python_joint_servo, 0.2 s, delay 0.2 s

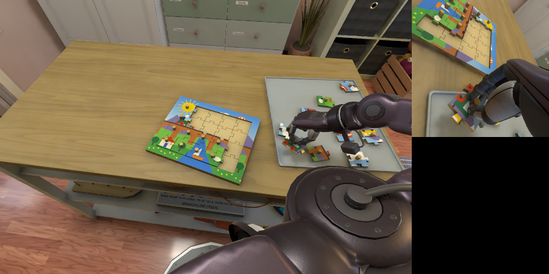R joints 73 128 -103 125 107 -29 -37, 225 -424 70, 0 0 -100, 96 28 0, 5, tips 12 28 104, 20 45 106, 5 46 105, -8 35 51, -18 34 46. Torso joints 620. Base. Head -34 55. Camera 108 -44 530, 48 -32 -82, -57 -82 0
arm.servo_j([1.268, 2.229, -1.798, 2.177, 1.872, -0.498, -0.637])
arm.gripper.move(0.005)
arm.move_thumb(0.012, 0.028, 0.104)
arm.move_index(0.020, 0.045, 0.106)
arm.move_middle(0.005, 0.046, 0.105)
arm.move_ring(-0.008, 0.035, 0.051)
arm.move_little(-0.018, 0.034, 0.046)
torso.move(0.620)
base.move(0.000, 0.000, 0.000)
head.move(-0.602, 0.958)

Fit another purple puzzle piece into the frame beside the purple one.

arm.servo_j([1.200, 2.027, -1.647, 2.211, 1.728, -0.519, -0.409])
arm.gripper.move(0.000)
arm.move_thumb(0.013, 0.033, 0.103)
arm.move_index(0.019, 0.041, 0.105)
arm.move_middle(0.005, 0.045, 0.105)
